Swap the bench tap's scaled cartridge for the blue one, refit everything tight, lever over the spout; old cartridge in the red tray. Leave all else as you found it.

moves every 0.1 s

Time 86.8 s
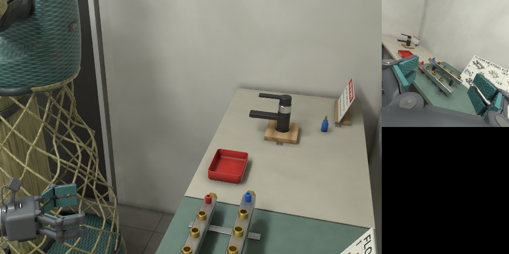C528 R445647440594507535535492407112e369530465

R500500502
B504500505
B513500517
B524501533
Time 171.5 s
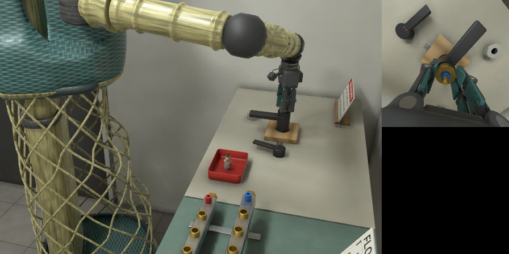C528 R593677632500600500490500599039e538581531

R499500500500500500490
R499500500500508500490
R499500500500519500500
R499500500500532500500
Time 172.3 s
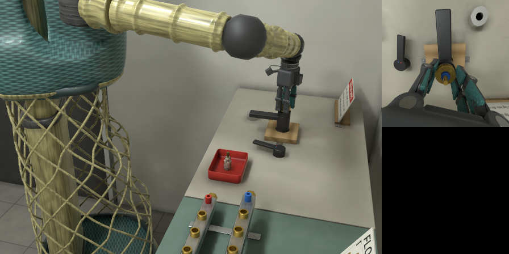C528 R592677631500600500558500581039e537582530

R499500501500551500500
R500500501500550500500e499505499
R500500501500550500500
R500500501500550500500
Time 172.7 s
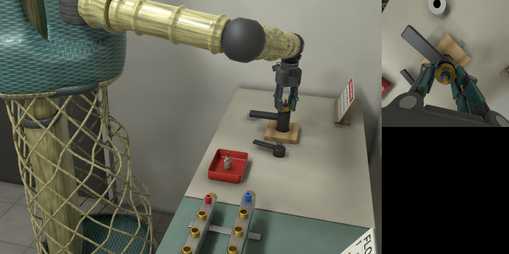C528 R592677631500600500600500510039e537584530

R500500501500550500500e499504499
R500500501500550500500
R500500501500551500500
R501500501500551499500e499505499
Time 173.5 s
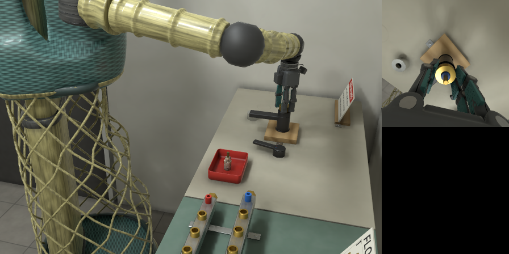C528 R592677632500600500525500403039e536587529

R501500500500550499500
R501500500500551500500e499504499
R501500500500551500500
R501500500500550499500e499507500
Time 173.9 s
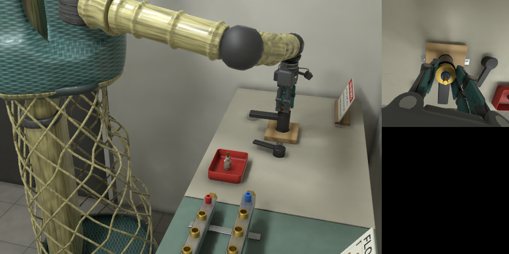C528 R592677632500600500451500413039e536589529

R501500500500550499500
R501500500500550500500
R501500500500550500500
R501500500500541499500e499506500
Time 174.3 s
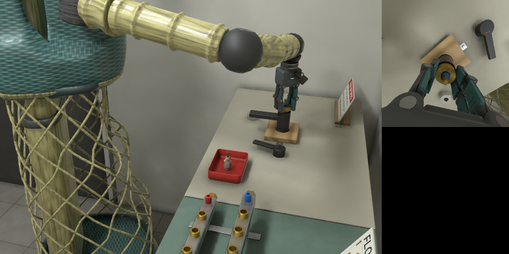C528 R592677632500600500402500479039e536590529

R500500500500521500500
R500500499500506500500
hold
hold
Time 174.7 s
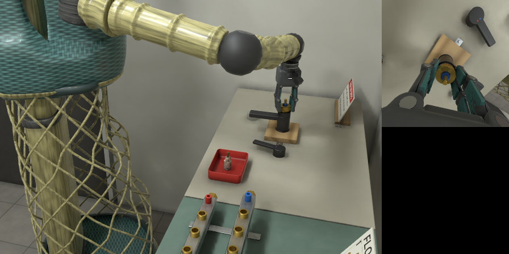C528 R592677632500600500400500498039e535592529

R500500499500500500517
hold
R500500500
hold
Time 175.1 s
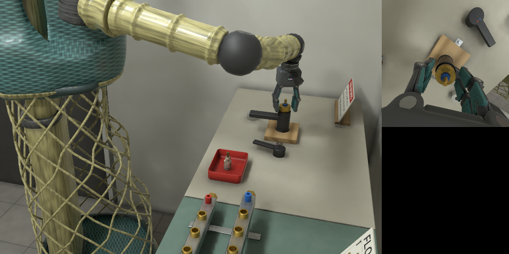C528 R592677631500600500400500498056e535592528

R499500501500494500500
R499500501500483500500
R500499500499471500500
R500499500500460500500
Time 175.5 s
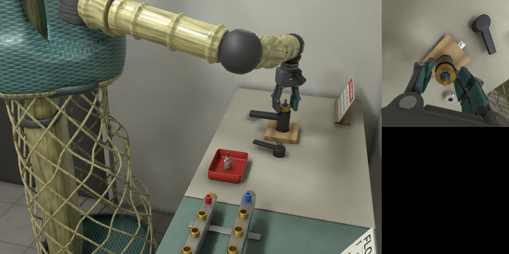C528 R592677632500600500402500481056e536591529

R500499501500453500500e500497499
R499500501500450500500
R500500501500449500500
R500500500500450500500e501496501
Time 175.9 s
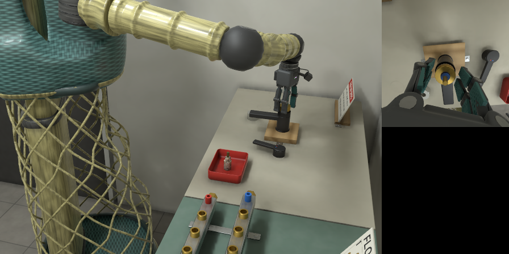C528 R592677632500600500446500416056e536588529

R500499500500450500500
R499500500500450500500
R500499501500450500500e501497501
R500500501500450500500
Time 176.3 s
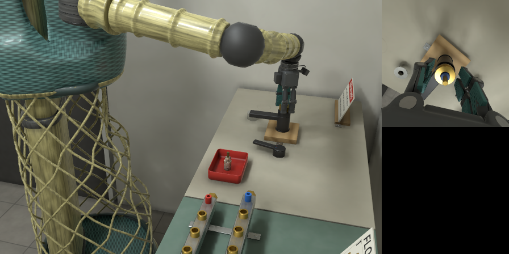C528 R592677631500600500509500400056e537587530

R500500501500450500500
R500499500500450500500e501496501
R499499500500450500500
R499500500500450500500e500499500
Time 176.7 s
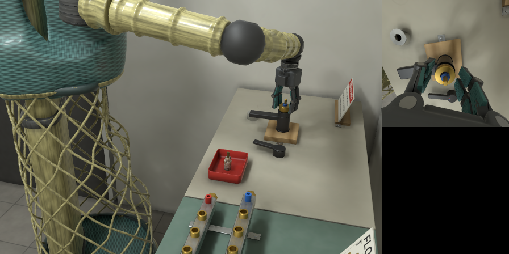C528 R592677632500600500580500441056e537585530

R500500500500450500500
R500500500500450500500
R500499501500450500500e501497501
R500500501499449500500
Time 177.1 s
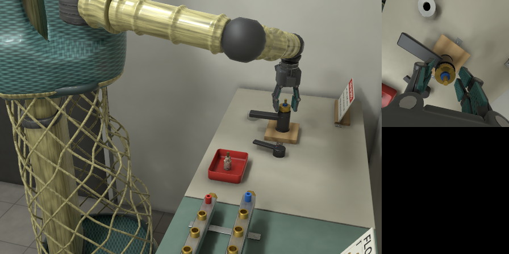C528 R592677632500600500599500512056e537584530

R500500500499449500500
R500499500500450500500e500498500
R499499501500450500500
R499500500500450500500
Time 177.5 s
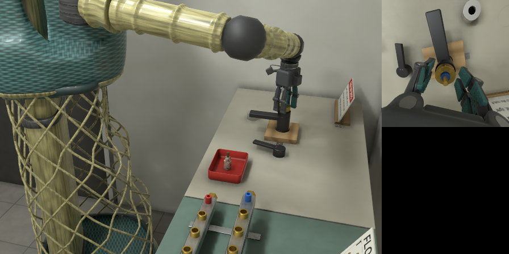C528 R592677632500600500571500571056e537582530

R500499501500450500500e501497501
R500500500499450501500
R500500500499456500500
R500499500500475500500
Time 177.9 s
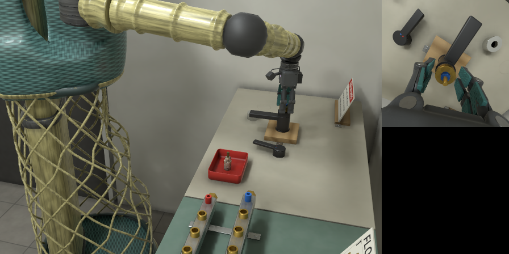C528 R592677632500600500497500600056e538580531

hold
hold
hold
R500500501500500500460
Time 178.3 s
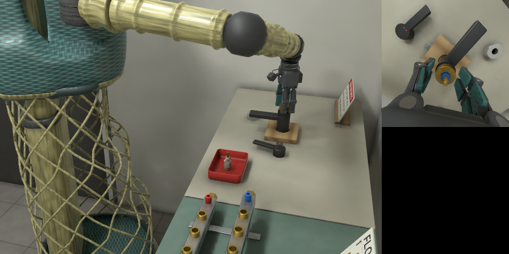C528 R592677631500600500490500600056e538580531

R500500501500500500460
R500499500500500500460
R500499500500500500460
R500499500500500500490
R500499500500500500490
